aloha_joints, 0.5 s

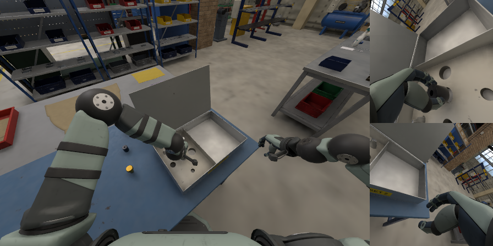R joints 164 91 32 135 75 16 -47, 401 -349 199, 1 0 -100, 100 -1 1, 31, tips 12 17 105, 20 61 105, 6 61 105, -8 34 55. L joints 114 2 49 115 48 27 2, 441 7 81, -5 4 -100, -97 25 6, 29, tips 14 -17 104, 20 -58 105, 5 -61 105, -8 -36 47. Torso joints 804. Base. Head 0 49. Camera 132 -2 684, 66 0 -75, 0 -100 0
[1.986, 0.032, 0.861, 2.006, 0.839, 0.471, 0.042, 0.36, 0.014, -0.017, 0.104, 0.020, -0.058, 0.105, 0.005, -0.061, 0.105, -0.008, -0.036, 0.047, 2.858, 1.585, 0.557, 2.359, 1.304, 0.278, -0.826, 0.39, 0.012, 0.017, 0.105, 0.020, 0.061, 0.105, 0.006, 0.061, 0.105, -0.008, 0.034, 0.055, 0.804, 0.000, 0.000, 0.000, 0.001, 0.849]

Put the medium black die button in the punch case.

[1.941, 0.041, 0.835, 1.970, 0.789, 0.478, -0.003, 0.18, 0.015, -0.038, 0.099, 0.019, -0.049, 0.102, 0.005, -0.048, 0.100, -0.008, -0.036, 0.047, 2.859, 1.587, 0.558, 2.360, 1.305, 0.278, -0.826, 0.39, 0.012, 0.017, 0.105, 0.020, 0.061, 0.105, 0.006, 0.061, 0.105, -0.008, 0.034, 0.055, 0.804, 0.000, 0.000, 0.000, 0.001, 0.849]
